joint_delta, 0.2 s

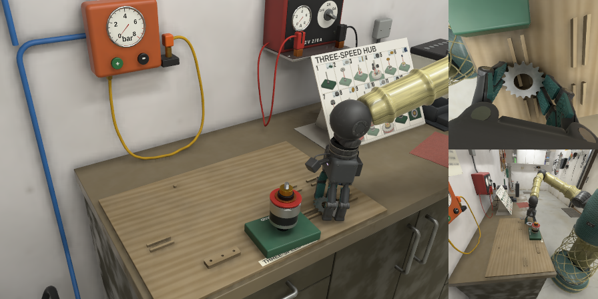R joints 143 65 28 130 -84 -66 13, 553 -348 25, 6 2 -100, 65 -76 2, 72. Torso joints 591. Camera 251 450 654, 53 -68 -51, -78 -62 1

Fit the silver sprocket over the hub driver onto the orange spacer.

R520494512501525483498490
